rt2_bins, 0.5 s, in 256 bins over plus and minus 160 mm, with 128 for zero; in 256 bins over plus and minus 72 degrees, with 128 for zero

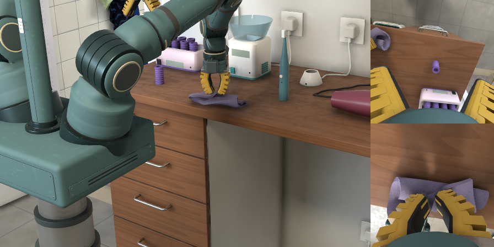R 616 -56 921, 0 0 -100, 41 -91 0, 10. L 580 181 1125, 0 0 -100, 0 100 0, 87. Camera -825 -1075 1538, 73 58 -38, 61 -79 -4

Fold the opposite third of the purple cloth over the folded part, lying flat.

0 132 112 126 128 128 128 109 128 128 128 128 128 128 1
